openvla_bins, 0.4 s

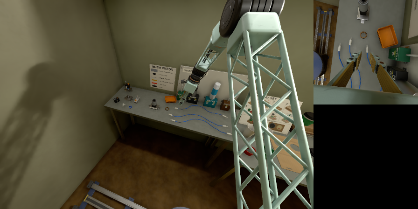R 225 -27 1062, -23 65 72, 34 -64 69, 36. Base. Camera 1588, 0 -72 -69

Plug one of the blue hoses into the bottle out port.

116 140 154 129 108 115 51 128 128 128
